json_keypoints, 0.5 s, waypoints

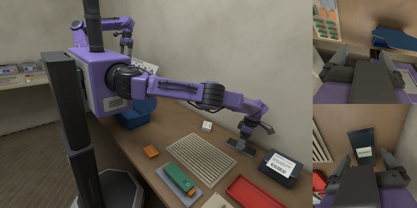R 574 -539 33, 0 0 -100, 99 15 0, 94. L 325 259 363, -14 0 -99, 0 -100 0, 94. Base. Camera -189 -710 563, 57 68 -46, 78 -63 5
{"right": {"points": [573.9, -538.9, 153.4, 517.6, -547.1, 33.3, 630.3, -530.1, 33.4]}, "left": {"points": [342.5, 258.8, 481.9, 325.2, 201.9, 363.1, 325.6, 315.9, 363.1]}, "base": [0.0, 0.0, 0.000]}

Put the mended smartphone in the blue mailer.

{"right": {"points": [572.5, -538.8, 134.3, 521.2, -545.5, 14.2, 624.3, -531.6, 14.5]}, "left": {"points": [342.2, 259.0, 481.9, 324.9, 202.1, 363.1, 325.3, 316.1, 363.1]}}
